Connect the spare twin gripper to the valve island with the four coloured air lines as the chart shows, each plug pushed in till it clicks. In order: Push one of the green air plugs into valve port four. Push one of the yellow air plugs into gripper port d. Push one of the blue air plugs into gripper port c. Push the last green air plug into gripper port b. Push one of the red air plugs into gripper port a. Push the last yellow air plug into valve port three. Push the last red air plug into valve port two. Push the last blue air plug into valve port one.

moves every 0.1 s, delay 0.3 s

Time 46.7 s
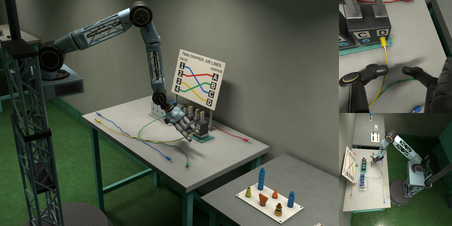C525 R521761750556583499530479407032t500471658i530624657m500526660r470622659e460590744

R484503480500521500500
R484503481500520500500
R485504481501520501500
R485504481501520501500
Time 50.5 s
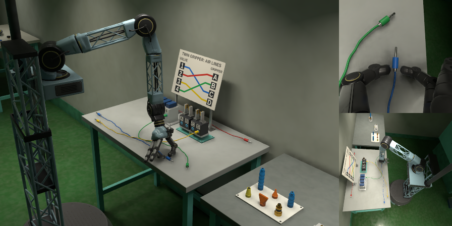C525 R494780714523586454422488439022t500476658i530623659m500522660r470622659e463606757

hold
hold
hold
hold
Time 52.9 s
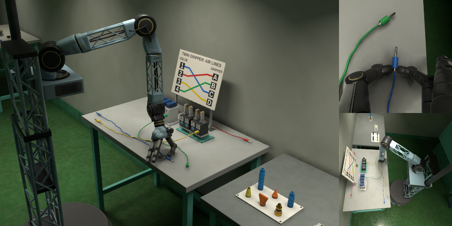C525 R494780714523586454422488438008t500482659i530611668m500513661r470611668e463606757

R500494501i500499501r500495503
R502489504499496501500i500498501r500494503
R504485508498493501500i500500499
R505482512497490502500
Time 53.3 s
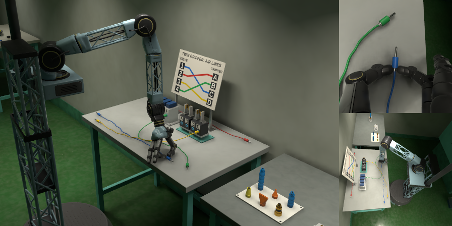C525 R494780714523586454423488438008t500482659i530606671m500513661r470605672e463606757

R506480515496487503500i500506496r500497501
R507482518495484504500r500496501
R509484521495482504500
R509487521494482503500
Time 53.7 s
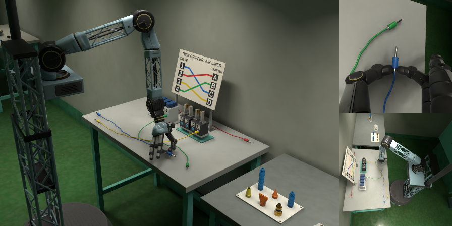C525 R495773718526585454430484430008t500482659i530601675m500513661r470599675e461601760

R509489520494482503500
R508491520494482502500
R509493521494482502500
R509494521493482502500
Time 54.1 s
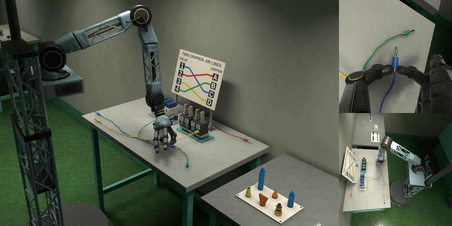C525 R499767726534583455451475417008t500482659i530602674m500513661r470595676e457596769

R509494521493482501500
R508495521494482501500
R509496520494482500500
R510497520494481500500
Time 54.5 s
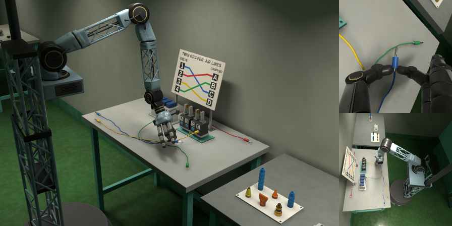C525 R503764735542580458475465410008t500482659i530602674m500513661r470595676e453595777

R509497520493481500500
R509498520493482499500
R510499520494482499500
R510501520494482499500
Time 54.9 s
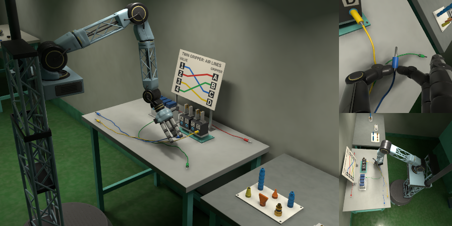C525 R507762743552577463500457410008t500482659i530602674m500513661r470595676e451596782

R511503520494482499500
R511504521494482498500
R511505520493482498500
R511506519493482498500
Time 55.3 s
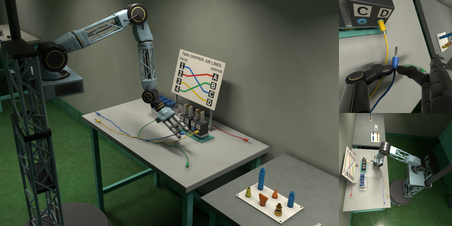C525 R512762752561573470522448417008t500482659i530602674m500513661r470595676e449598786

R511507519494482498500
R510506517495485498500
R509505514495487498500
R506504510496491499500
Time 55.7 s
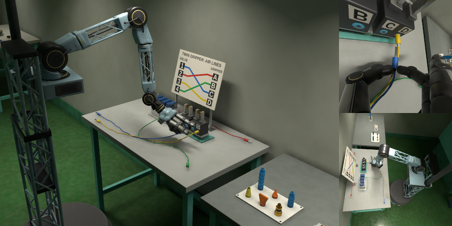C525 R516764760569569480541440431008t500482659i530602674m500513661r470595676e448603791

R503502507498494499500
hold
R500500501
hold
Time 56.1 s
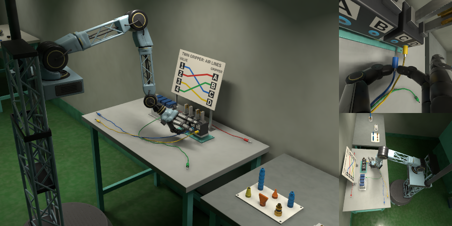C525 R520766766573567487550435443008t500482659i530602674m500513661r470595676e448607793

hold
hold
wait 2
Rt500517489i500506496m500475484
R500500501499500501500t500518488m500474483
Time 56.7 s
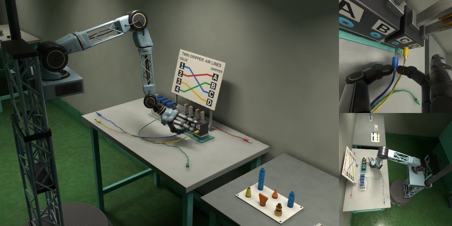C525 R520766767574567488550435443008t500482659i530602674m500513661r470595676e449608793

R501501503t500519487m500473482
R502501504498500502500
R503501504
R504500504
R504500503e497501505
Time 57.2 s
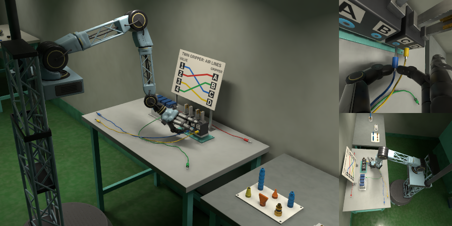C525 R520767767573567488551435444008t500482659i530603673m500513661r470595676e448608794

R504499503
R504499504
R504500504
R504501503
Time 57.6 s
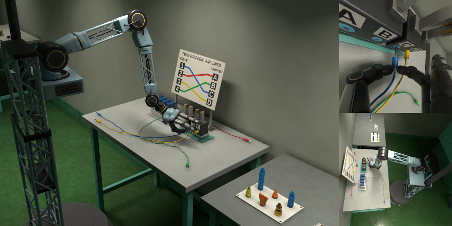C525 R521767769572568487552435445008t500482659i530603673m500513661r470595676e447608796

R503500502
R502500502
hold
hold
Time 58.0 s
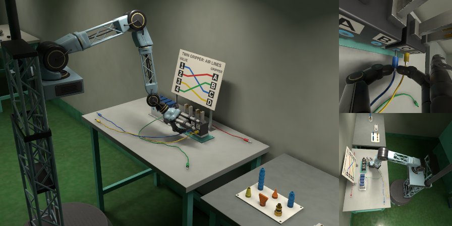C525 R523767770572568487552435445008t500482659i530603673m500513661r470595676e446608797

R503500503502503498500
R506500505504506496500
R508500507505508495500
R509500506504508495500
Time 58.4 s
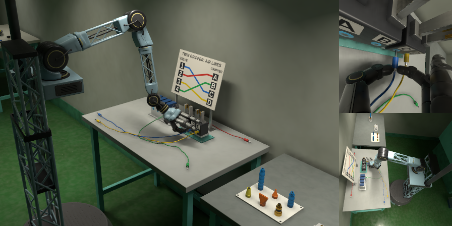C525 R523767770572568487551435444008t500482659i530603673m500513661r470595676e446608797

R510499507503505496500
R512498508
R512498508t500517489m500471479
R510499505
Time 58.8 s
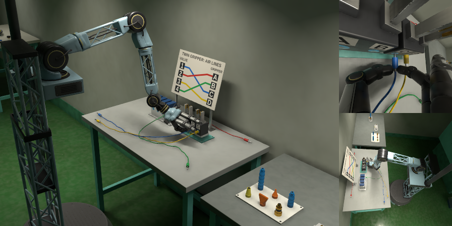C525 R525767772574565483541435436008t500483658i530603673m500514662r470595676e446611799

hold
R507498503
hold
hold
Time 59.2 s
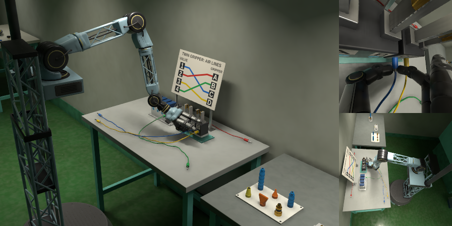C525 R527767774575564483541435435008t500483658i530603673m500514662r470595676e445612799

R503498500
R500498497
R499499497
hold
hold
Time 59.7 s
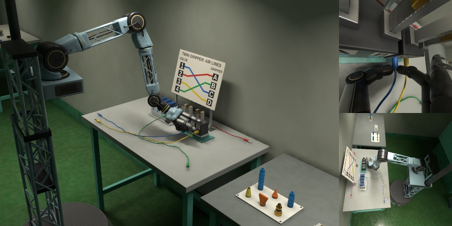C525 R527767774575564483541435435008t500483658i530603673m500513662r470595676e445611799

R500499498t500509495i500502499m500484491
R501499498t500500499i500501500m500499500
Rt500499500m500501500
hold
